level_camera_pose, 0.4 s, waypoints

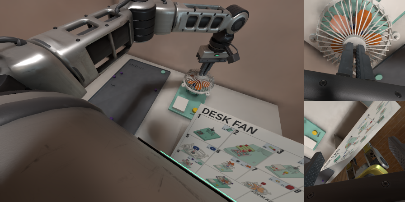R 380 57 28, 0 100 0, 38 0 -92, 110. L 246 335 379, 0 100 0, -100 0 -3, 7. Base. Head 32 57. Camera 513, 0 84 54, 100 0 0
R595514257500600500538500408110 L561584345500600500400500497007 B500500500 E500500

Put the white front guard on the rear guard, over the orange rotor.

L561584345500600500400500497018
